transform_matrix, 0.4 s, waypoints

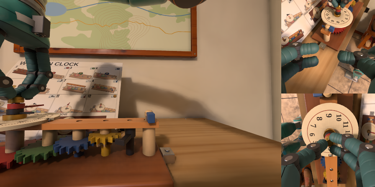R 373 201 130, -2 2 -100, 100 -1 -2, 2, tips 0 -9 145, 12 10 146, -12 9 146. L 316 392 166, 37 -73 -57, -89 -45 0, 27, tips 0 23 130, 12 -21 130, -12 -22 131. Base. Camera 196 -6 121, 100 -6 2, -6 -100 0
right matrix: 0.010 1.000 -0.023 0.373 1.000 -0.009 0.022 0.201 0.022 -0.023 -1.000 0.130; gripper: 0.002; thumb: 0.000 -0.009 0.145; index: 0.012 0.010 0.146; middle: -0.012 0.009 0.146
left matrix: 0.261 -0.893 0.367 0.316 -0.510 -0.451 -0.732 0.392 0.819 0.004 -0.573 0.166; gripper: 0.027; thumb: 0.000 0.023 0.130; index: 0.012 -0.021 0.130; middle: -0.012 -0.022 0.131
base: 0.000 0.000 0.000

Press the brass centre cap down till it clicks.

right matrix: 0.011 1.000 -0.016 0.374 1.000 -0.010 0.017 0.201 0.017 -0.016 -1.000 0.114; gripper: 0.000; thumb: 0.000 -0.004 0.142; index: 0.012 0.006 0.145; middle: -0.012 0.006 0.145
left matrix: 0.262 -0.893 0.367 0.316 -0.510 -0.451 -0.733 0.392 0.819 0.005 -0.573 0.165; thumb: 0.000 0.022 0.130
